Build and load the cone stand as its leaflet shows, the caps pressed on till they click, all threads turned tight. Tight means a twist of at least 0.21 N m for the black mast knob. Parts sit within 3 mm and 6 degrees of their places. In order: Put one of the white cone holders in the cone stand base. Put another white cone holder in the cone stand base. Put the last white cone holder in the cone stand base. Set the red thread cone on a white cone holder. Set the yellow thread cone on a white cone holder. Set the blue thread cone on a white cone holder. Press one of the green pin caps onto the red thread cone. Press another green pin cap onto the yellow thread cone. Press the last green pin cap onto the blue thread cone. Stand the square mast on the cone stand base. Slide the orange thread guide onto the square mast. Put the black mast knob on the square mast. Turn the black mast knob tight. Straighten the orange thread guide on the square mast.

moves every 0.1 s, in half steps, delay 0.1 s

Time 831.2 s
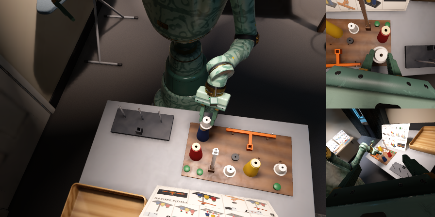C560 R425627417565540435424524439110e377644512 L515714355479587454410501543033e563694436

L404498558501524503500e462508512
L405498561500524500500e462506512
L407500562500524500500e462506512
L415500559500520500500e465504511
L424500552502518501500e466504507
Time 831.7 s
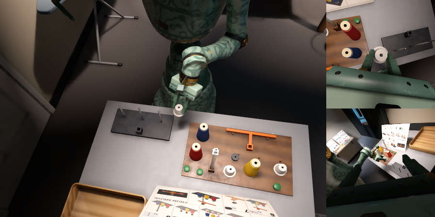C560 R425627417565540435424524439110e377644512 L490714370470587460421501561033e553696438

L444498538502514501500e474502504
L465500524502510501500e485500504
L484498511e495500502
L496498505499502502500
hold
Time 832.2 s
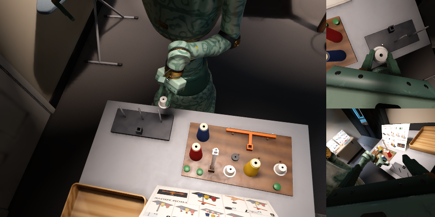C560 R425627417565540435424524439110e377644512 L477714378465587464428500569033e547696440

hold
L494500493
L489500486
L481498478
L476498476
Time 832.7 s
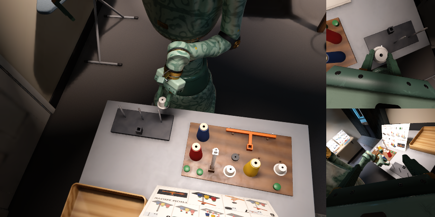C560 R425627417565540435424524439110e377644512 L476714377465586464428500570033e546696438

L477498479
L483500484
L492508492e493500497
L499516497
L502524501
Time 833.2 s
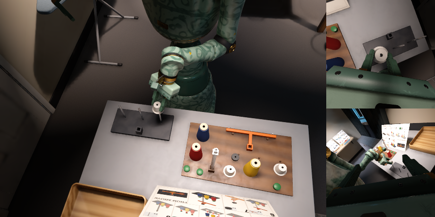C560 R425627417565540435424524439110e377644512 L471714372465587464428500570033e542696434

L502528501
L502534501
L502540501
L503552499
L503564499e520500500
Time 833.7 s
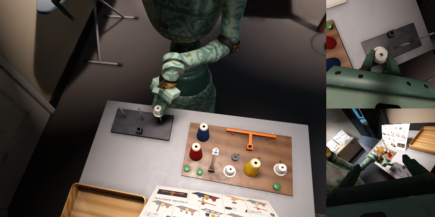C560 R425627417565540435424524439110e377644512 L471723373465586464428499570033e546696433

L503570499
L503570499
L503562499
L503552499
L503538499
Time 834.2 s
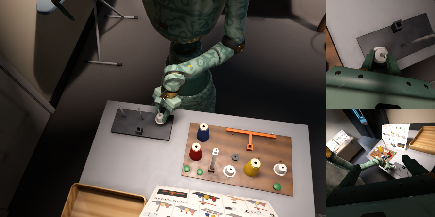C560 R425627417565540435424524439110e377644512 L471740373465586464428500570033e551696432

L503524499
L503510499
L503504499501498498516
hold
hold
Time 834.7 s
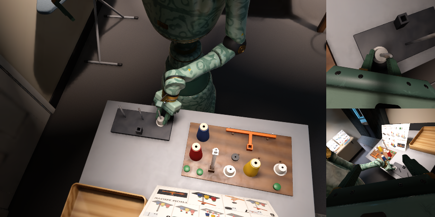C560 R425627417565540435424524439110e377644512 L471745373465586464428500570035e551696431

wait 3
L500498500
hold
L500498500
hold
L500498500
hold
hold
L509492509
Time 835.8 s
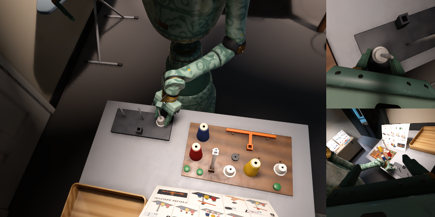C560 R425627417565540435424524439110e377644512 L471745373465587464428500569049e551696431

L518484519500498500500e515500526
L537474534500494500500e528498545
L553464543500490500500e543494556
L579466533498486499500e559488555
L598474515498482499500e567482547
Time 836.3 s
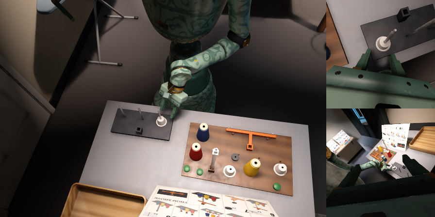C560 R425627417565540435424524439110e377644512 L480739380467587462425500566049e557695439

L609488491500480500500e570478533
L611496477500478500503
L610500468500478500500
L609500465501478498500e560472507
L609500461501478498500e554472506
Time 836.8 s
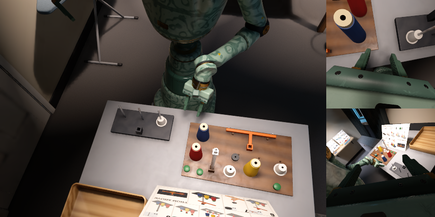C560 R425627417565540435424524439110e377644512 L508736376474586457414500551052e575689446

L608502458500478500500e551472503
L606502453500478500500e547472497
L603500450498478499503e542474490
L600498446499478497500e535476485
L599500444501478498500e530480481
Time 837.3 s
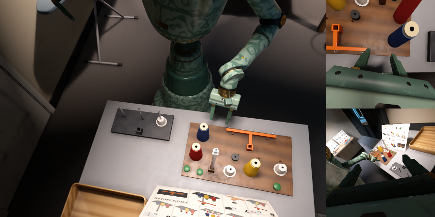C560 R425627417565540435424524439110e377644512 L535737364483586453406500534055e588682446

L596498437500478500500e525482474
L595500435500478500500e522486470
L592498431498478499500e516488463
L586500429498480499500e512490457
L583498425500480500500e509490449
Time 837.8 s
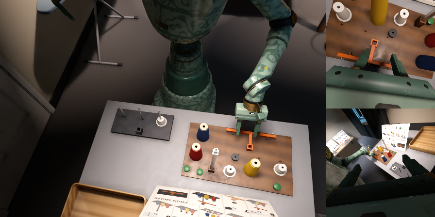C560 R425627417565540435424524439110e377644512 L560737347492587451401499515055e595677439

L581500422501480498500e505492443
L578498419499480497500e499492438
L575498420498480499500e495492437
L571498424500482500500e492490435
L563500432500484500500
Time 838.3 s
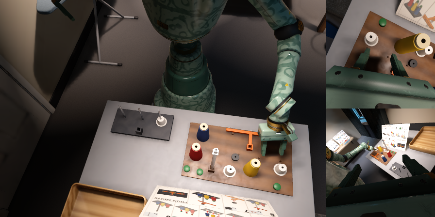C560 R425627417565540435424524439110e377644512 L580737326501587450400499497055e596675424

L544500450499488497500
L527500468499492497500
L513498486
hold
hold
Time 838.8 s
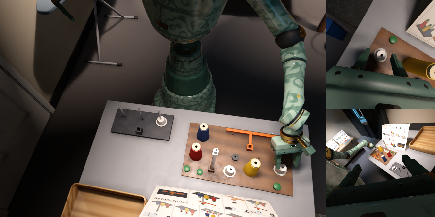C560 R425627417565540435424524439110e377644512 L589737316505587450401500490055e594672413

L499500502
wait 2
L496510500
L492522499
L492536499
L496544500
